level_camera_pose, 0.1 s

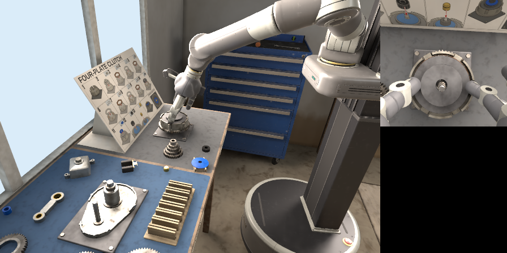R -39 487 933, -33 94 10, 26 -1 97, 70, tips 0 -48 176, 30 96 176, 0 45 178, -30 96 176. Camera 570, 2 51 86, 100 -4 0
R490622483467594510526499597070t500500500i500500500m500500500r500500500

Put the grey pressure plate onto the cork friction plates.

R490622483467594510526499597082t500492500i500524486m500509500r500521488
